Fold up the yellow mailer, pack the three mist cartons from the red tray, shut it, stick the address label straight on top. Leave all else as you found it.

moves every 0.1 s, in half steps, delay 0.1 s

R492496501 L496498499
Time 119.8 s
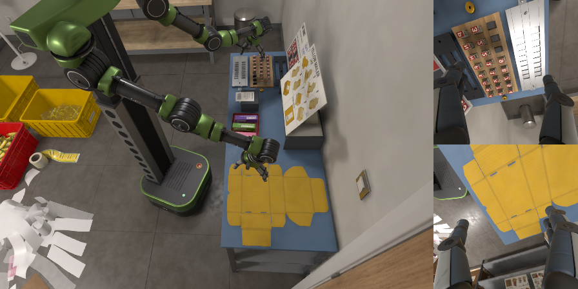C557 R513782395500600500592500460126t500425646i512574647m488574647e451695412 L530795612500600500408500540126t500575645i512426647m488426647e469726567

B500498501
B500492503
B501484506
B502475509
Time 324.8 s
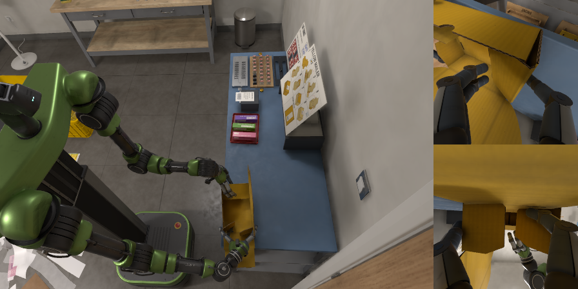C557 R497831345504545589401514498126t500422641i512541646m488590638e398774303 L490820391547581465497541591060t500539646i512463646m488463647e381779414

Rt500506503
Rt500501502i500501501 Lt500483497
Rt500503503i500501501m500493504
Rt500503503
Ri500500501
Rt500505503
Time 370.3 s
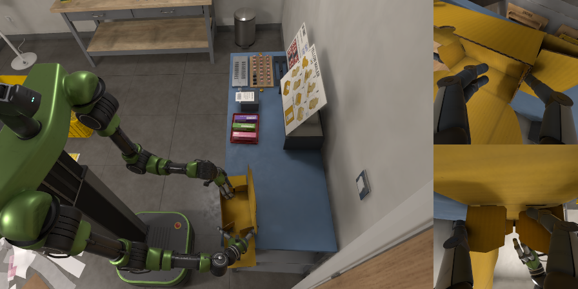C557 R497831346509558581401511503126t500420644i512542646m488600630e392776305 L488821389547581466494541591059t500539645i512463647m488463646e380780414

hold
hold
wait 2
L499492504
L498482508
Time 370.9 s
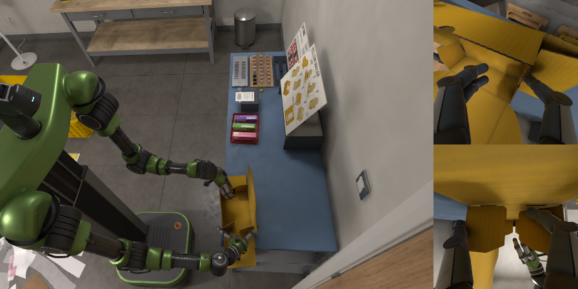C557 R497831346509558581401511503126t500420644i512542646m488600630e392776305 L488821389547581466494541591058t500538645i512463647m488463646e380780414

L499470512
L499462512
L499456512t500501500
L499454512
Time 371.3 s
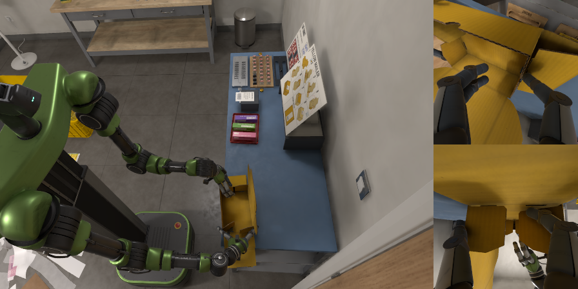C557 R497831346509558581401511503126t500420644i512542646m488600630e392776305 L488817391547581466494541591058t500538645i512463647m488463646e380780414

L500452510
L500452508
L501462504
L501474502
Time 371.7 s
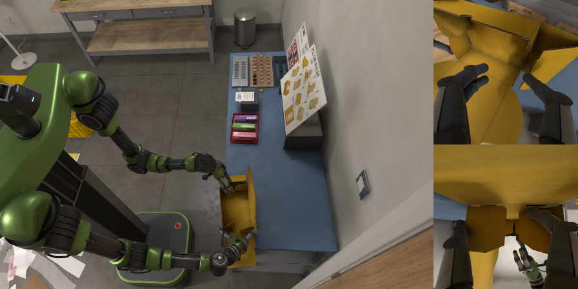C557 R497831346509558581401511503126t500420644i512542646m488600630e392776305 L488809392547581466494541591059t500538645i512463647m488463646e381779414

hold
L500494500
hold
hold
